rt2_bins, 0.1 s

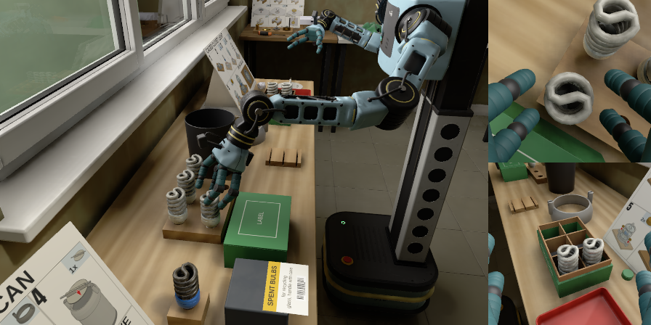R 378 -313 1000, 41 86 -30, 91 -43 0, 112, tips 19 -66 131, 19 66 131, -19 66 131, -19 -66 131. L 561 614 877, 43 25 -87, 50 -86 -1, 52, tips 19 34 131, 19 -34 131, -19 -34 131, -19 34 131. Base. Camera 377 1301 1373, 13 -85 -51, -99 -15 0

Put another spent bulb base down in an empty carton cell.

0 128 128 128 128 128 128 0 128 128 128 128 128 128 128 128 128 128 128 128 128 128 127 128 128 128 136 128 128 128 128 128 128 128 128 128 128 128 128 128 128 128
